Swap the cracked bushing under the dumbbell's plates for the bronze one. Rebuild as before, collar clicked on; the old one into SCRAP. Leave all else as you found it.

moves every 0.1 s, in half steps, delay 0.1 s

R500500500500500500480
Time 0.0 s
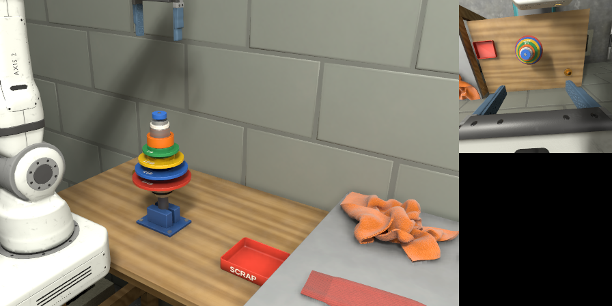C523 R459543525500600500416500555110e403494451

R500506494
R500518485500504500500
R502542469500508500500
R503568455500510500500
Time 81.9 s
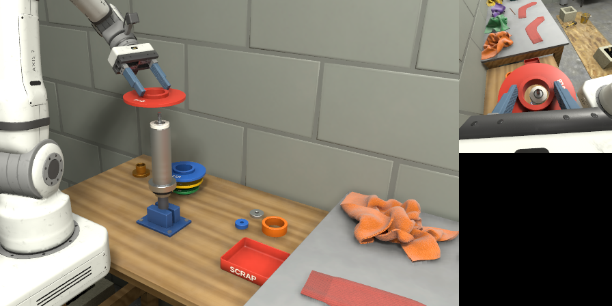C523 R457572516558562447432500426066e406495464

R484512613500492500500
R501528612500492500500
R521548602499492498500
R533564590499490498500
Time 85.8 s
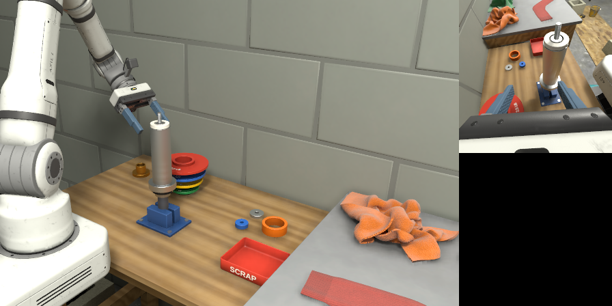C523 R451600528559562448434500425080e408501487

R510490442500506500500
R537514448
R553526445
R551526451
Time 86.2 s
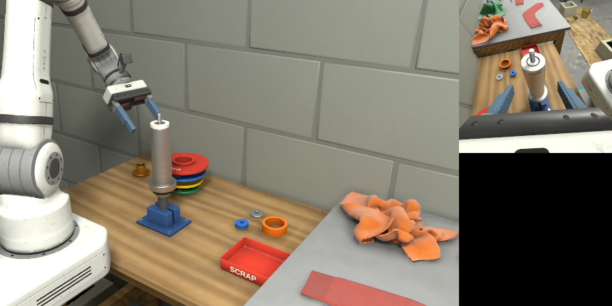C523 R454599516557562446432500427080e409499480

R540520462
R525512477
R514508486500500500460
R507504495500500500460
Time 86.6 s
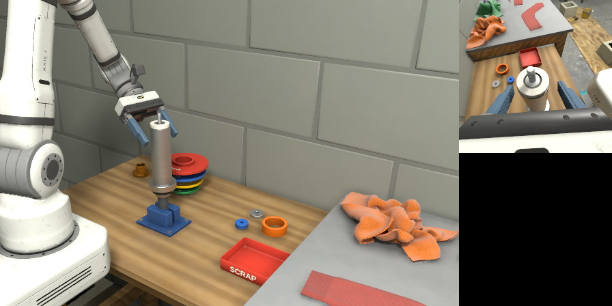C523 R461602509557562446432500427080e411498479

R504502498500500500460
R502500499500500500460
R500500500500500500460
R500500500500500500460
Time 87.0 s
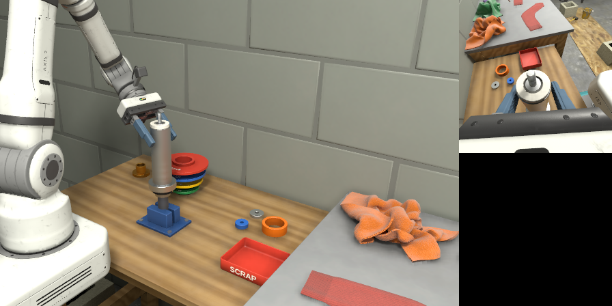C523 R462603509557562446432500427053e411498479

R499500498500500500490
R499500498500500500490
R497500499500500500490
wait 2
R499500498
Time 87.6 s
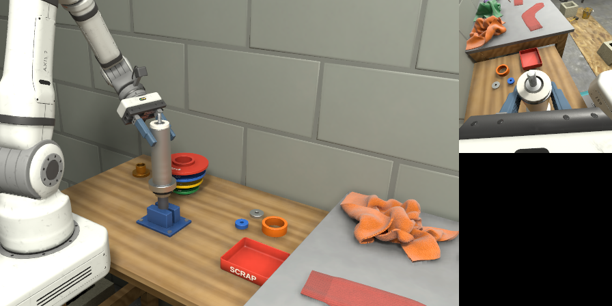C523 R462603509557562446432500427049e411498479

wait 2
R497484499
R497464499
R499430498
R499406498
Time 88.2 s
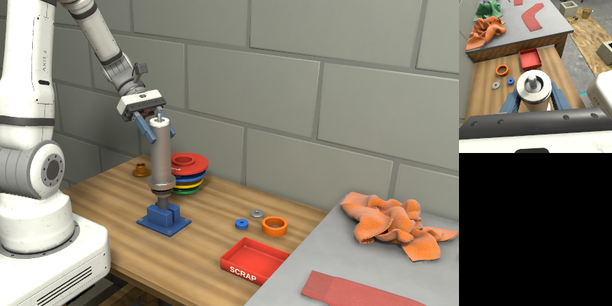C523 R462600509557562446432499427049e411498477

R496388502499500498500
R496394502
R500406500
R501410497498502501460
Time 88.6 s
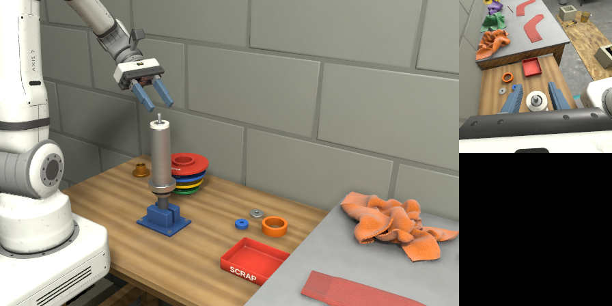C523 R462579509557562446432500427043e407495464

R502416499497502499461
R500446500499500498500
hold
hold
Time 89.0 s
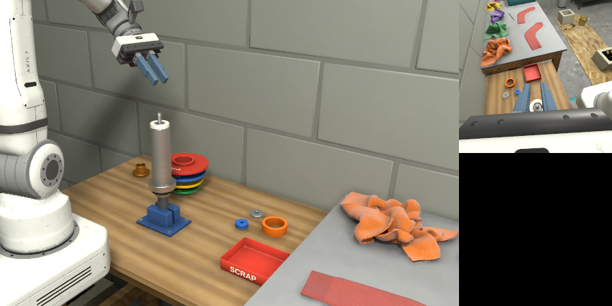C523 R462565508557562446431500427014e405494457

hold
R490500508500500500540
R480504519500500500540
R466516534500500500540
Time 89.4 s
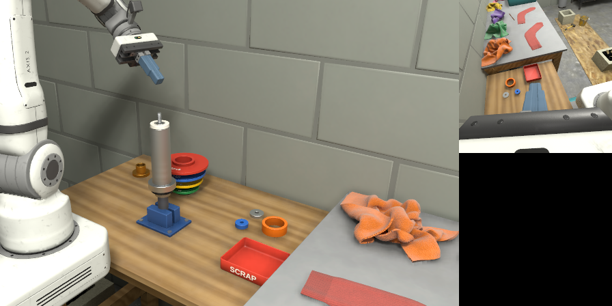C523 R461565509557562446431500427003e405494457

R459532543500500500540
R459552541500500500540
R466566534500500500540
R477576523500502500540
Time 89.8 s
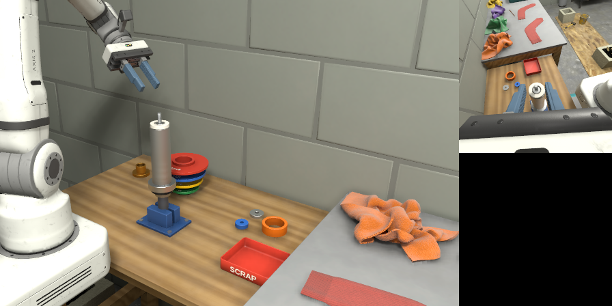C523 R453573517558561446431500427039e406495465

R485580517501500502537
R489582511501500502500
R493578505
R496562502
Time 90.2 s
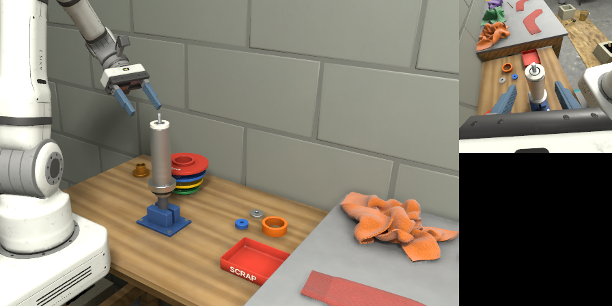C523 R450589520557561445431500427075e407497476

R499542503
R500520500
hold
hold
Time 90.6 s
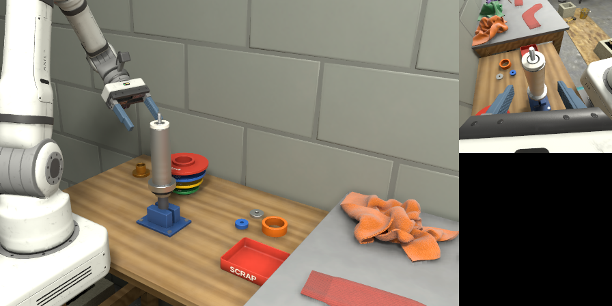C523 R450597520557562446431500427080e407499482

hold
hold
R510504492
R522510480
R538520462
